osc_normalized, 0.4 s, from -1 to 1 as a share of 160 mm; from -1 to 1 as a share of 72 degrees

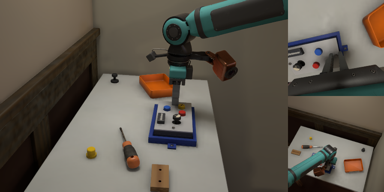R 740 -115 51, 0 0 -100, 29 -96 0, 17. Camera 498 747 470, 34 -84 -42, -92 -39 3

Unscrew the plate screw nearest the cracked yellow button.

[0.000, 0.001, 0.002, -0.001, 0.000, -0.004, 1.00]
